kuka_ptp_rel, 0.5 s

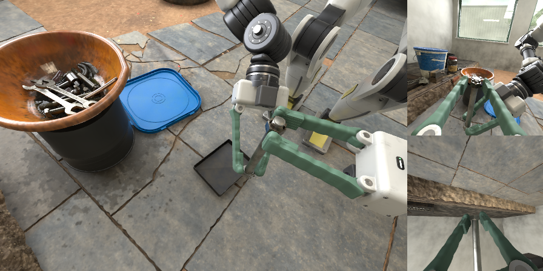R joints 81 31 -103 99 32 -39 43, 588 -51 387, 70 44 -56, -58 81 -9, 23. L joints 87 31 -98 85 20 26 -133, 587 -43 521, 24 -97 0, -97 -24 -4, 36. Torso joints 127. Camera 792 -37 747, -47 -29 -83, -62 78 8

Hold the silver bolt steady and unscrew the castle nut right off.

R: GRIP(0.0)
L: PTP_REL {A1 -0.06, A2 0.10, A3 -0.05, A4 0.17, A5 0.05, A6 -0.06, A7 -0.09}
L: GRIP(0.0)
